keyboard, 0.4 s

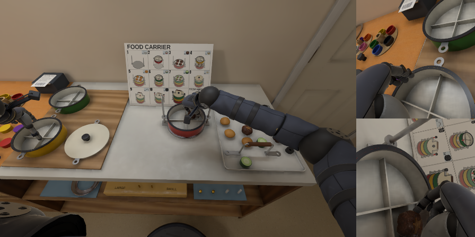R 68 502 488, 24 94 24, -70 0 71, 26, tips 15 18 124, 15 73 125, 7 45 62, -10 42 56, -22 41 51. L -567 461 363, 0 100 0, 69 0 -72, 96, tips 15 15 121, 21 -109 122, 4 -109 124, -12 -110 120, -28 -107 100. Base. Head 12 48. Camera 1402, 0 74 67, 100 0 0

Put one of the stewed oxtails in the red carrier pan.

R> f4 x15
